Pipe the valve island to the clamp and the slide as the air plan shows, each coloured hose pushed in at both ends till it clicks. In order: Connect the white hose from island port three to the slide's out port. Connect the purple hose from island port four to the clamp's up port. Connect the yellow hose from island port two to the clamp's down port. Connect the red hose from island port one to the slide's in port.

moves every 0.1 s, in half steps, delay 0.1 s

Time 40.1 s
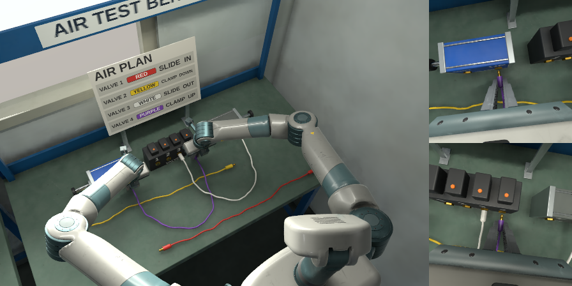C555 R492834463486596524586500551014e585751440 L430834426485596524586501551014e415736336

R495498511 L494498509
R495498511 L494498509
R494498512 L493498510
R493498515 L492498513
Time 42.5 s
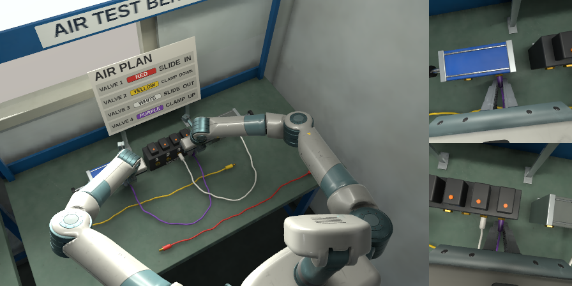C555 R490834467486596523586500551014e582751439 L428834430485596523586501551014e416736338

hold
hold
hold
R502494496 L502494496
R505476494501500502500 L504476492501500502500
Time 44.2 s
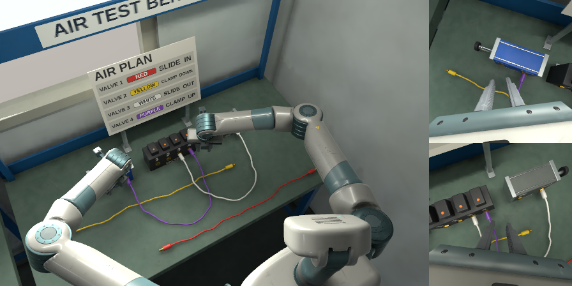C555 R504817461501596528600501494032e589744442 L414817411476596513547500588032e407726322

R553496488497544500500 L429496430500458500500e481496454
R555500487497544500500 L428498428500458500500e483496456
R555504487500544500504 L427502430500460500505
R553508488500544500500 L428506431500460500500
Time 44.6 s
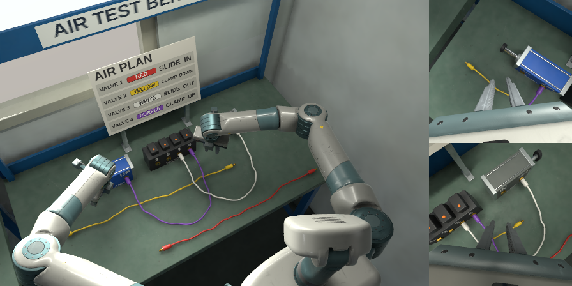C555 R513817459508596525595501467033e594745443 L401817399474596506523500597032e403725313

R552512490500544500500 L430510435500458500500
R547516490497546500500 L435514438500458500497
R545520490499546498500 L440516442500458500500
R541522492500544500500 L446520446500458500500
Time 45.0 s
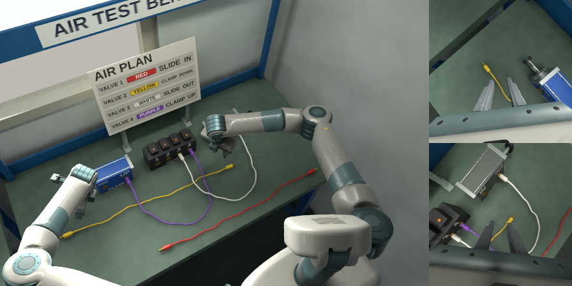C555 R522820457515597522582500443036e597747442 L389819387473596500498500600034e401727306

R539526492500544500503 L450524452500460500500
R532528494498544501500 L458526459498460501500
R525530494498544501495 L468528466498460501500
R519528496500538500500 L479528478500464500500
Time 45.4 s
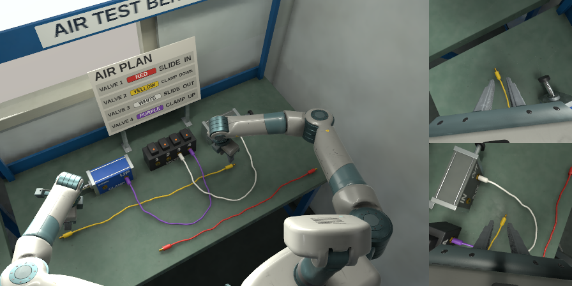C555 R527824456519597517566500425039e599750442 L380823380474596494476500597034e400730303

R514526495500532500500 L488524487500470500500
R508518497500522500500 L496516491501478502500
R505512496500516500500 L501510494501486502500
R505506496 L502504496501492502500
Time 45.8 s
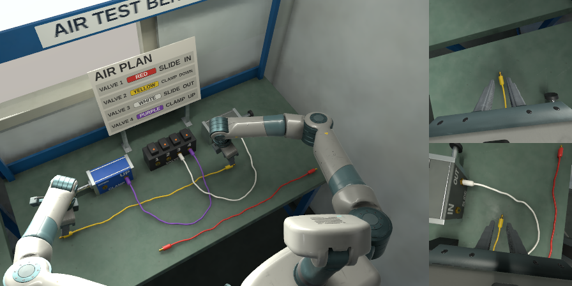C555 R530829455523597512548500412034e599754441 L377828377476596488456500590034e401733305

R503502498500504500500
L502498499500498500500
hold
hold
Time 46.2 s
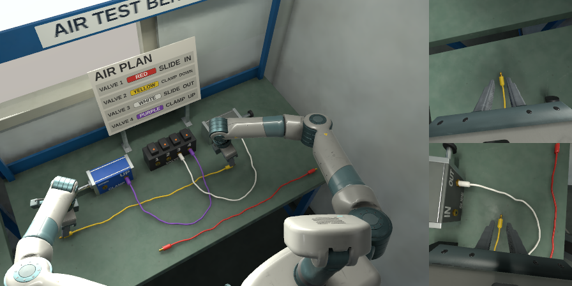C555 R530830455523597512546500411034e599755441 L377829377476596488454500589034e401733305

hold
R503530498 L504530502
R503558498501502502500 L506562505502502499500e510532530
R503570498 L506572505
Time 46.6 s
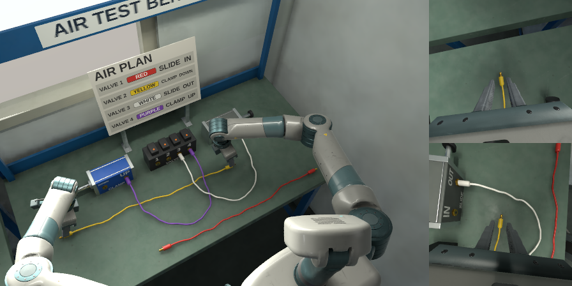C555 R530834455523597512546500411034e599757440 L377834377477596488454500589034e402735306

R502556499 L502556503
R502536499 L502536499500500500500
R503524498500500500500 L503524498
R503514498
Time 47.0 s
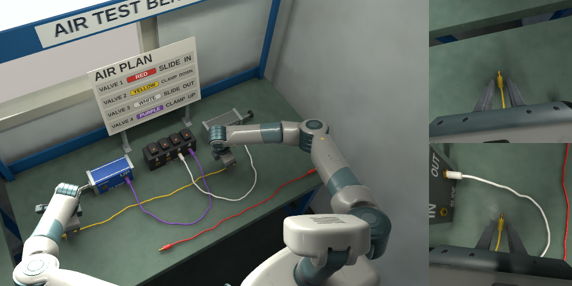C555 R530842455523597512545500411034e598761439 L377842377477597488454500589034e403739309

R502506499 L503504500
hold
R502498499500500500466 L502498499500500500466
hold
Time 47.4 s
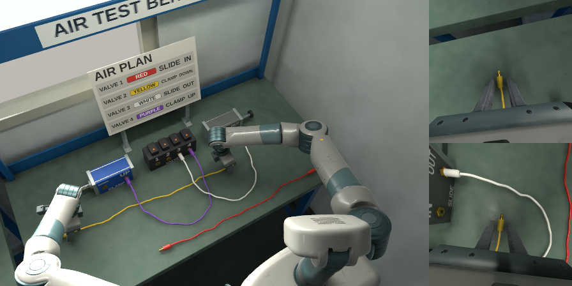C555 R530843455523597512545500411026e598762439 L377843378477597488455500589029e403740309

hold
hold
hold
R503498500
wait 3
R502478499 L503478498
R502456499 L503454498500502500500
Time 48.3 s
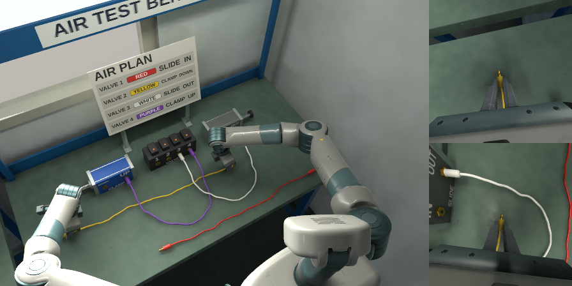C555 R530843455523597512545500411014e598762439 L377843378477597488455500589014e403740309

R499422498501492502500 L506422501500508500500
R496402495500484500500 L508400501500516500500
R491394491500472500500 L515392504500526500500
R485400489499464498500 L521398505498534501500
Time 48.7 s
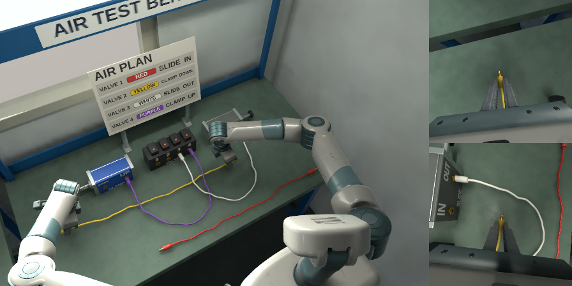C555 R529830455522597513550501414014e599754441 L378830378476597490460500592014e401732304

R477412485499458498500 L527412507498538501500
R470422482500456500500 L533422511498540501500
R463434480502454499500 L537432513500540500500e499462491
R461442477502454499500 L541440515500540500500
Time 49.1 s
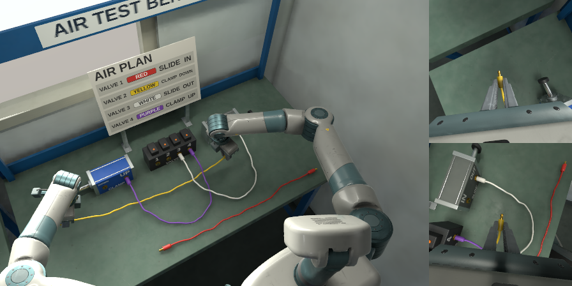C555 R524815452518597519570501429014e597745443 L382815380474596495482500598014e400725300

R456450477500456500500 L546450516500540500500
R452460475500456500500 L550460518500542500500
R447470474500456500500 L552470521500542500500
R444478474500456500500 L552478524500542500500
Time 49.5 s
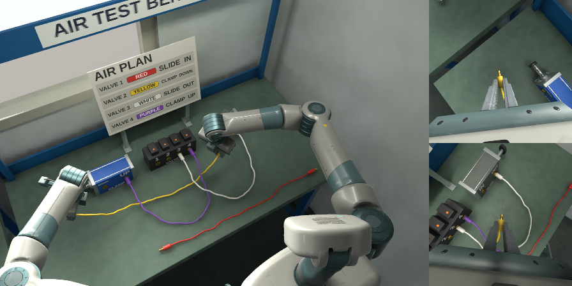C555 R516807448513596523587500451014e591740443 L390807383473596502508500600014e399721298

R442486475500456500500 L553486526500540500500
R441494476500456500500 L554494527500540500500
R439502477501454502500 L554502530500542500500
R439510480501454502500 L554510530500542500500
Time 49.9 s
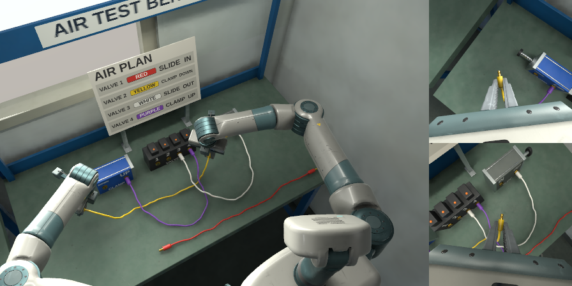C555 R505805444507596526597500476014e584739442 L399805387474596509532500595014e400720300

R437518481500456503500 L551518532500542500500
R439526485500456500500 L546524533500540500500
R439532487501456502500 L541532537500540500500
R441538493501456502500 L540538538500540500500
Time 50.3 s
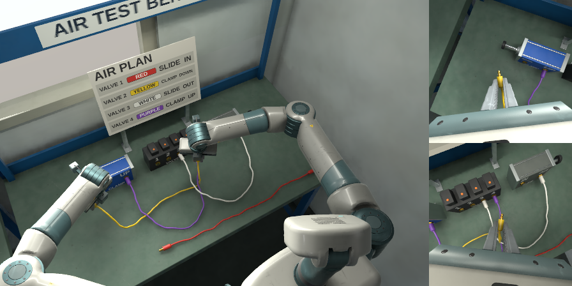C555 R494809441499596527600500503014e577740440 L407809393477596515555500584014e401722304

R442546498501456502500 L534546540503542500500e510520537
R444552504500454503500 L528550542503542500500e509522533
R445558510501454502500 L521558542503542500500
R450562516501456502500 L515562544500540500500
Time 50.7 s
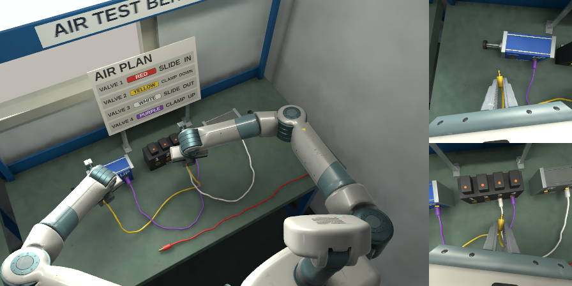C555 R483817441492596526595500530014e572744437 L412817401482596520574500567014e402726310

R458562521501466502500 L506562542500532500500
R465560523501474502500 L499558540501524502500
R475552523 L496550532
R484542519 L496540525503506500500
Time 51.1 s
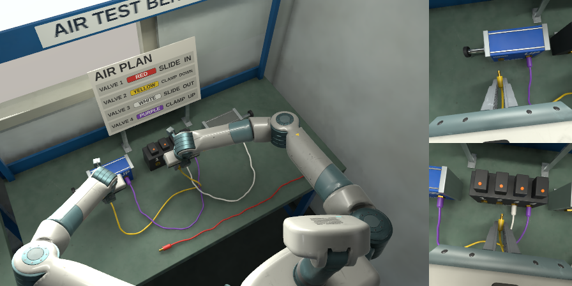C555 R476827445487596524588500548014e569748435 L413827407486596523585500553014e404731314

R491526514 L496526515
R497514510 L497516510
R500506503
R500502500 L501502502
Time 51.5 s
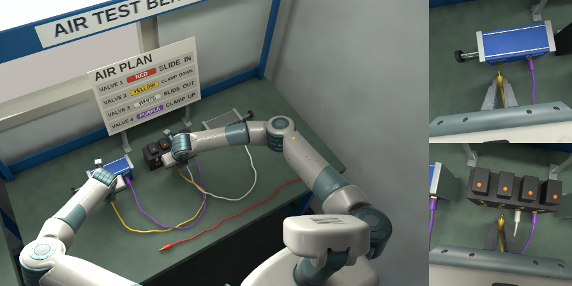C555 R473833448486596524586500550014e567752434 L412834411486596524586500550014e405735318

hold
hold
hold
hold
hold
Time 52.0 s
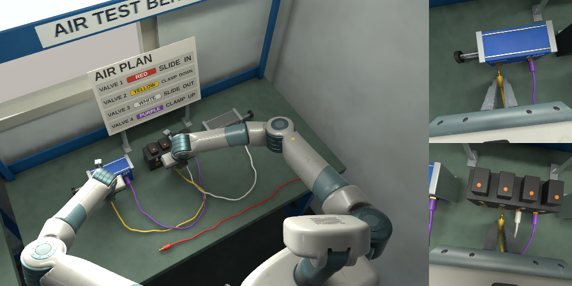C555 R473834448486596524586500550014e567752433 L412834411486596524586500551014e405735318

R500496500 L504496502
R497498502 L505496506498500501500
R492498503500498500500 L503496510
R494498505 L501496512
R496498508 L498496511
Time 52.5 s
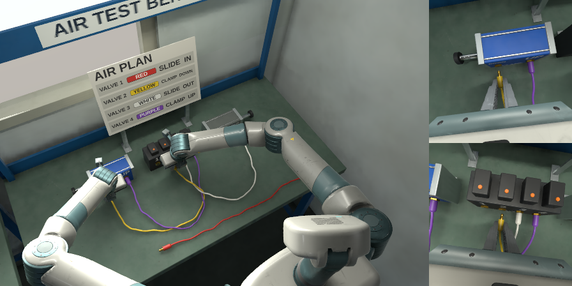C555 R472834449486596524586500551014e565752433 L412834413486596524586500551014e406735320

R495496511 L495496511
R495496511 L495496511
R495496511 L495498511
R497498510 L495498511
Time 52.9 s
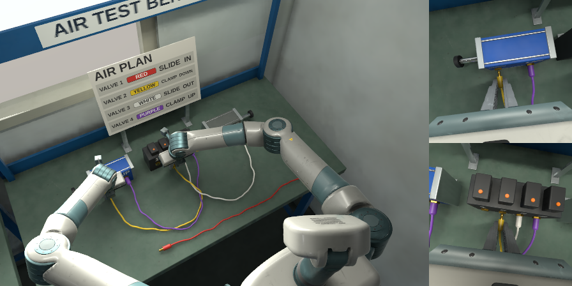C555 R471834450486596524586500551014e564752433 L411834415486596523586500551014e407735321

R497498510 L495498511
R495498511 L495498511501500502500
R495496514 L495496511
R495496514 L495496514
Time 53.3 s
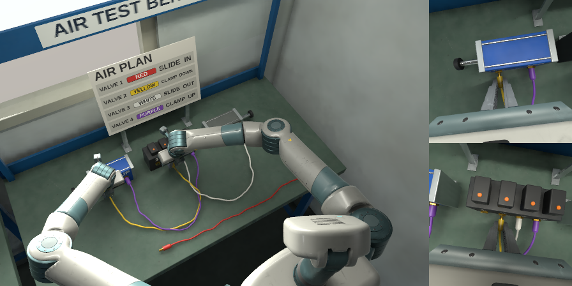C555 R470834452486596523586500551014e563752432 L409834417486596523586500551014e408736323

R495496514 L493496515
R493496515 L493496515
R493496517 L493496517
R491496519 L491496519
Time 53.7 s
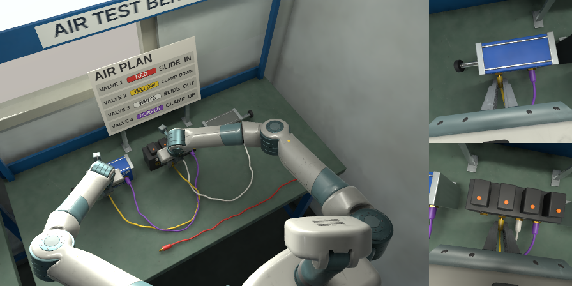C555 R469834453487596523586500551014e561752431 L409834418486596523586500551014e408737324

R495496514 L495496514
R501496504 L500496503
R503496500 L501496502
L503496500
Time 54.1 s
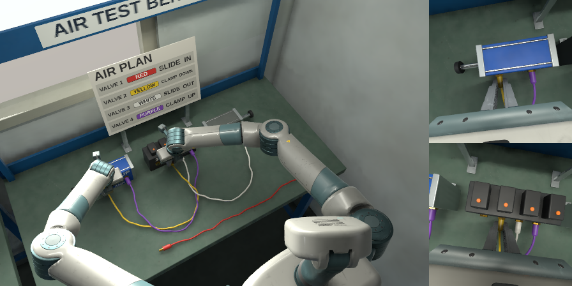C555 R469834454486596523586500551014e561752431 L408834418486596523586500551014e408737324

hold
R503496500501500502500 L501496502
hold
hold
L503496498500500500500
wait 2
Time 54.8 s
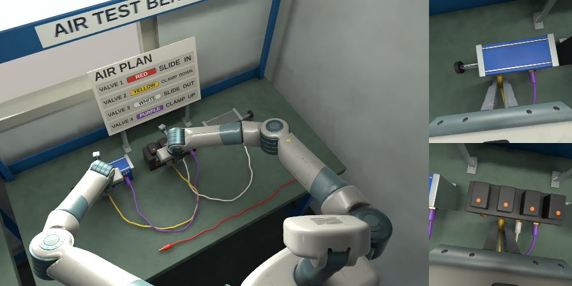C555 R469834454486596523586500551014e562752431 L408834418486596523586500551014e408736324

hold
R503496500501500502516 L504498499500500500516
hold
R503498500
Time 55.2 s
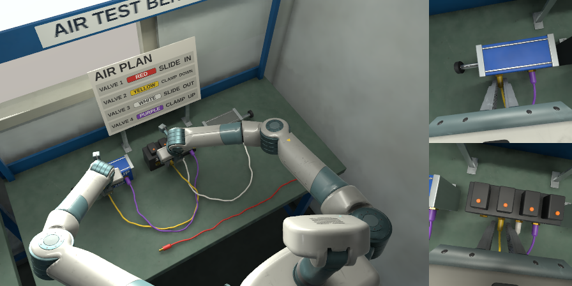C555 R468834454486596524586500551030e562752432 L408834418486596523586500551030e408736324

L502496499
R505492496 L503488498501500502500
R507470490 L505468494
R517452485500506500500 L511450487501494502500
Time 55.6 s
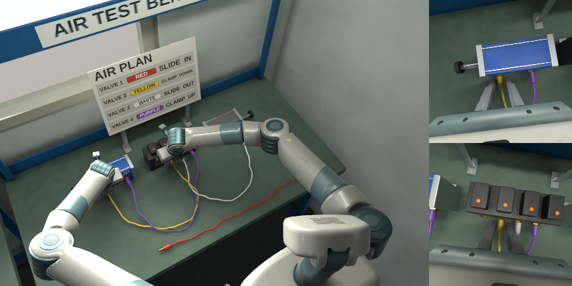C555 R469833454486596524586500551030e563751432 L409833418486596523586500551030e408735323

R531444485500522500500 L516442478500478500500
R554446486499536498500 L526446471500464500500
R581452488499544498500 L537454463500456500500
R607460491499546498500 L545460457500456500500
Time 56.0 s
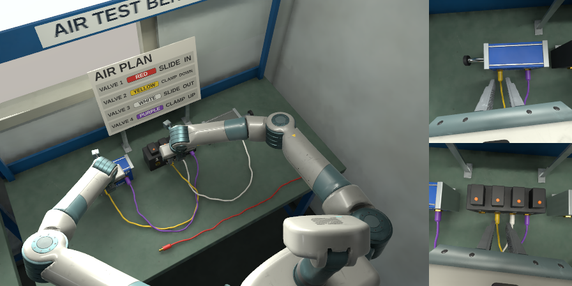C555 R476823451490596526593500535030e568746435 L412824414482596521576500565030e406730321

R627468494500544500500 L552466452500456500500
R638474496498542501505 L558472450497460500505
R642480498497538500500 L560478449497462500500
R644484497496536498496 L561482451499466498497
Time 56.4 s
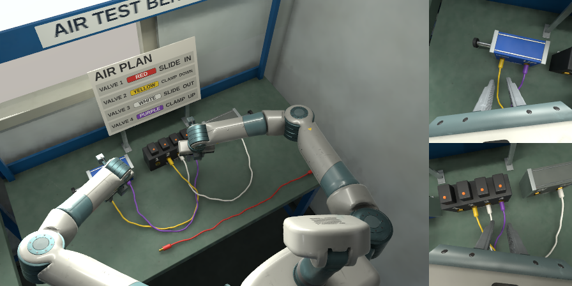C555 R499819451496596528599501511035e586744441 L421819405477596515557500582035e406727320

R644488497498534497500e565496512 L559488452500468500500e504492509
R644492497499532498500e611502511 L558490453500468500500
R643494500499532498500 L559492452499470498500
R647496502498530501500 L559494452499470498500
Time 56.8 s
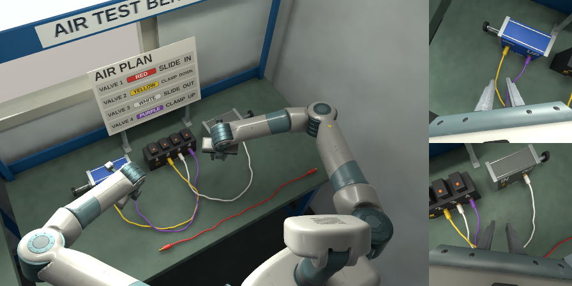C555 R523817450502596527600501491031e606743444 L431817397475596511540500592032e406726320

R644498501497530500500 L560496454499472498500
R643500500499530498505 L558498453497472500505
R640502499499530498500 L558500453499472498500
R640502499499530498497 L558504453500472500500
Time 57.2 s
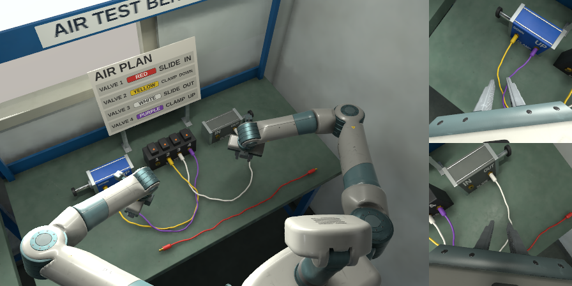C555 R545817451506596526597501475036e623743443 L440816390474596507526500597037e407726322

R640504499499530498500 L558506453500472500497
R640504499499530498500 L558506453500470500500
R640508499499530498500 L558506453499470498500
R640510499499532498500 L558510453499468498500e517514530
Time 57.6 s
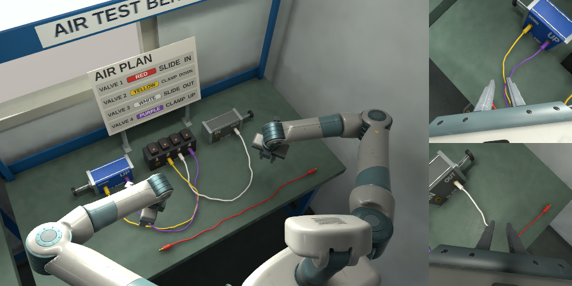C555 R573818451511596524590501456033e650742436 L452818381473596502506500600034e409729326

R639514501499532498500 L558514453499468498500
R639514501500534500500 L556516454500466500500
R639520501500538500500 L556520454500464500500
R633522500500542500500 L554524456500460500500
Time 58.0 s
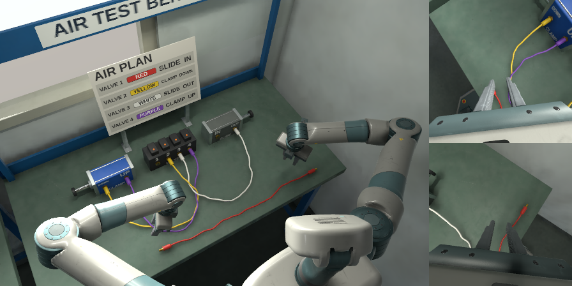C555 R595821452515597521580500440033e665741428 L461820375473596497488500599034e411732329

R620528499499544498500 L549530459499456498500
R598530498499544498500 L541532465499456498500
R569530497500540500500 L528532474500462500500
R542524497500532500500 L517528483500470500500
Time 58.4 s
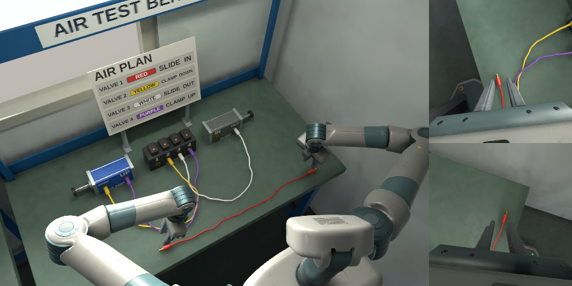C555 R616827452521597515560500420033e680739416 L470826368476596489460500592034e414740334

R520518498500522500500 L507520490500478500500
R509510499500514500500 L503512493500486500500
R502504496500508500500 L499504496502492499500
L500502497
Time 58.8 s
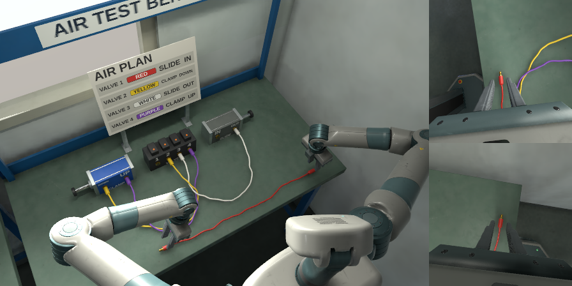C555 R619829452522597513550500414033e681740416 L471829367477596487451500587034e415743335

hold
hold
R499498498
hold
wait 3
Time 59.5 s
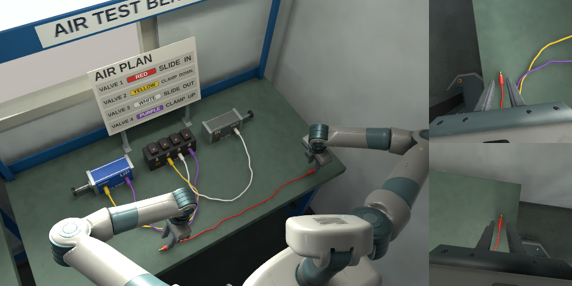C555 R619830452522597512550500413033e681740416 L471829367477596487450500587034e415743334

R498498497 L496498495
R496498495
hold
L498500497
hold
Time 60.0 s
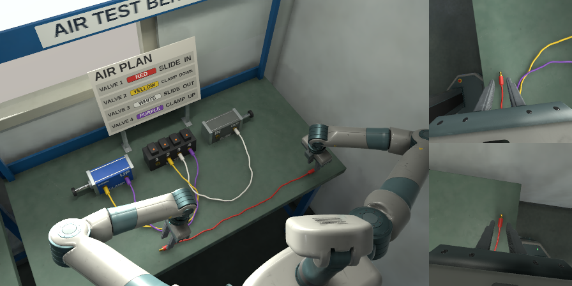C555 R619830452522597512550500413033e681740416 L470829367477596487450500587034e415743334

hold
R502528499 L499532498500508500500e507514507
R503556498502500499500e484516512 L500560500500514500500
R503568498 L502570499500514500500
R502552499 L500556500
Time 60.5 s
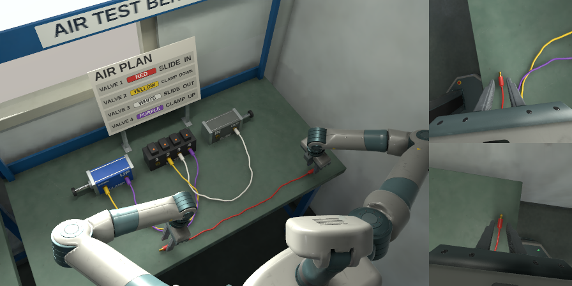C555 R619837452523597513550500413033e679742417 L470837367476596488456500590034e416747335

R500536497 L500538497
R499522496 L499526496
R499512496
hold
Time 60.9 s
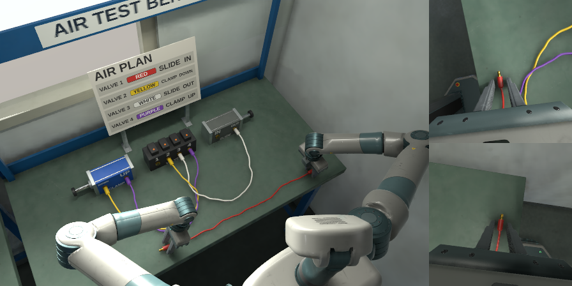C555 R619843452523597513550500413033e678744418 L470843367476596488457500590034e416751334

hold
R499498498500498500467 L500500497500500500466
hold
hold
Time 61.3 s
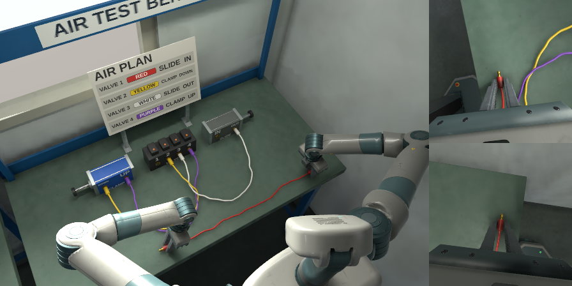C555 R619843452523597513550500414015e678744418 L470843367476596488457500590014e416751334

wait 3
R499478498 L500480497
R496456498 L499458498
R490434500500490500500 L499436506502510499500
R481426501500478500500 L497426512500522500500
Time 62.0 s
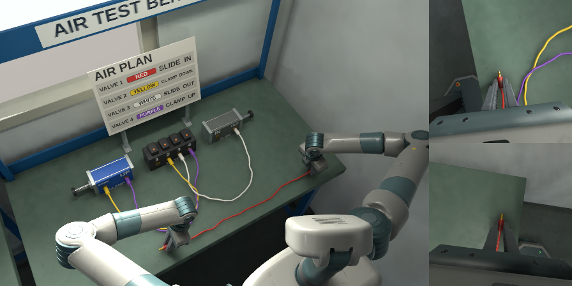C555 R619840452522597513551500414014e679743417 L471840367476596488457500590014e416749334

R466428505502466499500 L498430524500532500500
R453436510502460499500 L495438534498538501500
R438446513502456499500 L495448544498540501500
R427454516499456498500 L493454552500542500500
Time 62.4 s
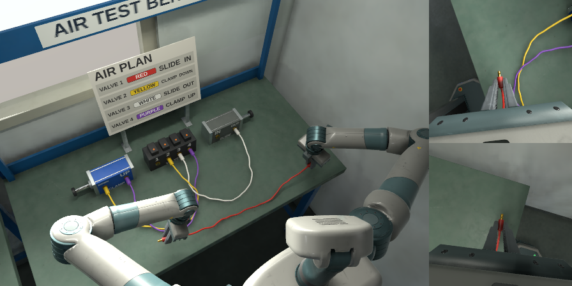C555 R614828453520596517565501424014e679740418 L470829371475597493472500596014e415741336

R416460517500454500500 L493460562500542500500e511456522
R406466517500456500500e441498545 L494466566500542500500
R398470520502456499500e432498549 L493472572500542500500
R392476522502456499500 L492476577503542500500
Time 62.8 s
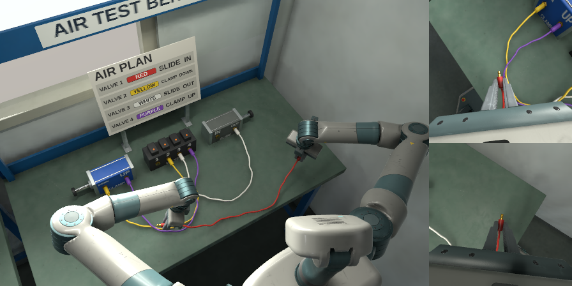C555 R598821457514596522585500447014e669739426 L469821383473596499501501600014e418732341

R386482523500454500500 L490482581503542500500
R384486525501454502500 L490486584503542500500
R382492524501454502500 L491492586503542500500
R380496525503456500500 L492498587501544502500
